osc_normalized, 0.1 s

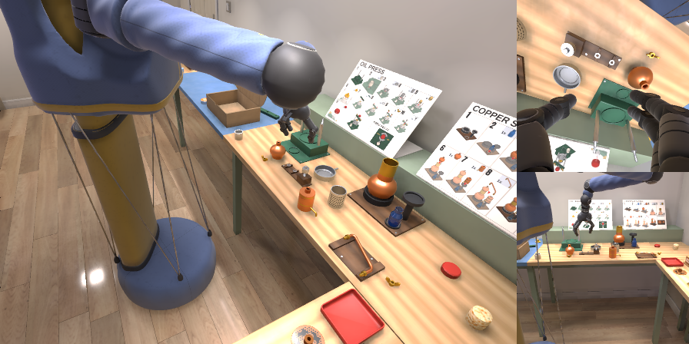R 663 -18 178, 22 27 -94, -78 63 -1, 90, tips 0 -57 176, 15 55 178, -15 55 178. Base. Camera 488 -1093 765, 1 81 -59, 100 2 4

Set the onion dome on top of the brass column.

[-0.124, 0.084, -0.050, 0.002, -0.004, 0.060, -0.19, 0.000, 0.000, 0.000, 0.000, 0.000, 0.000, 0.000, 0.000, 0.000, 0.000, 0.000, 0.000]
